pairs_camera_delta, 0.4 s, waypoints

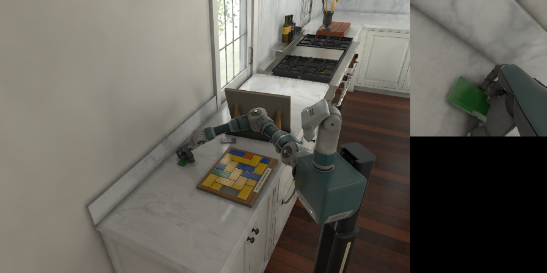R -112 142 1805, 6 84 55, -82 -28 51, 33, tips 15 14 109, 15 80 110, 6 44 74, -10 41 66, -22 40 59. Base. Camera 1110, -6 -83 -55

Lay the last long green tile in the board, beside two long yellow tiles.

position x=+0 y=+2 z=+1 rotation rx=-0.1 ry=+0.1 rz=-0.2 grip=-21 thumb thumb_x=+1 thumb_y=+9 thumb_z=-4 index index_x=+1 index_y=-8 index_z=-4 middle middle_x=+0 middle_y=+0 middle_z=-1 ring ring_x=+0 ring_y=+0 ring_z=-1 little little_x=+0 little_y=+0 little_z=+0 | base forward=+0 left=+0 turn_left=+0.0
